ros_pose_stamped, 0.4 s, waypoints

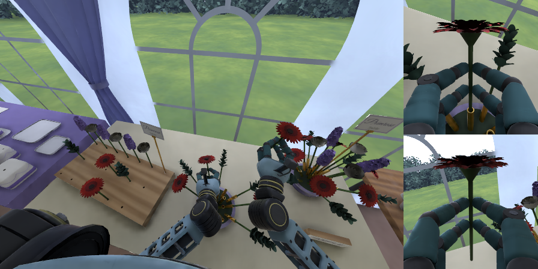R 467 -151 334, 98 -17 9, -15 -97 -19, 2, tips 18 -9 131, 19 9 131, -19 10 131, -19 -9 131. L 405 57 145, 84 12 -53, 25 -95 18, 2, tips 19 9 131, 19 -10 131, -19 -9 131, -19 9 131. Base. Camera 129 19 681, 67 17 -72, 24 -97 0
right_pose: {position: {x: 0.4674, y: -0.1512, z: 0.3344}, orientation: {x: -0.663, y: 0.122, z: -0.739, w: 0.005}}
right_gripper: {position: 0.0023}
right_thumb: {thumb_x: 0.0181, thumb_y: -0.0090, thumb_z: 0.1309}
right_index: {index_x: 0.0186, index_y: 0.0095, index_z: 0.1310}
right_middle: {middle_x: -0.0186, middle_y: 0.0098, middle_z: 0.1309}
right_ring: {ring_x: -0.0186, ring_y: -0.0091, ring_z: 0.1307}
left_pose: {position: {x: 0.4051, y: 0.0570, z: 0.1453}, orientation: {x: 0.861, y: 0.154, z: 0.485, w: 0.017}}
left_gripper: {position: 0.0022}
left_thumb: {thumb_x: 0.0186, thumb_y: 0.0088, thumb_z: 0.1310}
left_index: {index_x: 0.0186, index_y: -0.0095, index_z: 0.1313}
left_middle: {middle_x: -0.0186, middle_y: -0.0094, middle_z: 0.1313}
left_ring: {ring_x: -0.0186, ring_y: 0.0091, ring_z: 0.1314}
base: {forward: 0.0000, left: 0.0000, turn_left: 0.000}

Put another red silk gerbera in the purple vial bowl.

right_pose: {position: {x: 0.4674, y: -0.1511, z: 0.3344}, orientation: {x: -0.665, y: 0.119, z: -0.738, w: 0.006}}
right_gripper: {position: 0.0000}
right_thumb: {thumb_x: 0.0181, thumb_y: -0.0064, thumb_z: 0.1298}
right_index: {index_x: 0.0186, index_y: 0.0038, index_z: 0.1289}
right_middle: {middle_x: -0.0186, middle_y: 0.0056, middle_z: 0.1294}
right_ring: {ring_x: -0.0186, ring_y: -0.0053, ring_z: 0.1294}
left_pose: {position: {x: 0.3965, y: 0.0560, z: 0.1492}, orientation: {x: 0.862, y: 0.156, z: 0.481, w: 0.021}}
left_gripper: {position: 0.0050}
left_thumb: {thumb_x: 0.0187, thumb_y: 0.0109, thumb_z: 0.1311}
left_index: {index_x: 0.0186, index_y: -0.0119, index_z: 0.1315}
left_middle: {middle_x: -0.0186, middle_y: -0.0116, middle_z: 0.1314}
left_ring: {ring_x: -0.0186, ring_y: 0.0113, ring_z: 0.1316}
